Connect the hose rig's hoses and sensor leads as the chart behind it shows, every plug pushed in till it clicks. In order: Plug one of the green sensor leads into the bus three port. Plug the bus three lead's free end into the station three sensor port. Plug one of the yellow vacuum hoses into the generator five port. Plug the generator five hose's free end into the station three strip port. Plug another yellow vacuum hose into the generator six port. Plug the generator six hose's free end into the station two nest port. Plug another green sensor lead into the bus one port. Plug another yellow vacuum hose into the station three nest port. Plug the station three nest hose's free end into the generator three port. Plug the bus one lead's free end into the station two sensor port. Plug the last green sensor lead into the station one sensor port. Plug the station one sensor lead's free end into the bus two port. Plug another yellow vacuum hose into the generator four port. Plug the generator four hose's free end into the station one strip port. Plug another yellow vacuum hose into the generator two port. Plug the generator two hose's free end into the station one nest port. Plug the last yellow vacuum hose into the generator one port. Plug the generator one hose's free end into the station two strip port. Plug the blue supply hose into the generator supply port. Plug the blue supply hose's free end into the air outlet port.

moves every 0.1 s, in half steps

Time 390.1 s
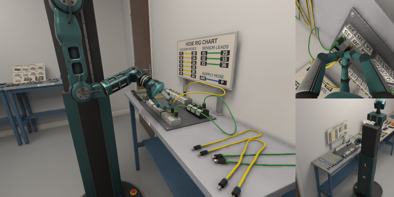C518 R524567423562579494464535586002t500490651i506503650m491505652e427539408

R503496498497484530500t500495501i507504503m496502501
R506496499497484530500t500495501i507504503
R509494499497484530500t500496501m497502501
R510492501497484533500t500499500
R510492501497484533500
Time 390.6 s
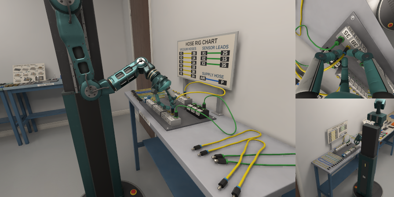C518 R525566423537593500443523579014t500484653i513508653m487508653e436538413

R510494501497484530500
R509496499497484530500
R506494499497484530500t500502500i497498500m503498500
R507494500497484530500t500503499i495497498m505497498
R507498500496486528500t500514493i481489489m518489489
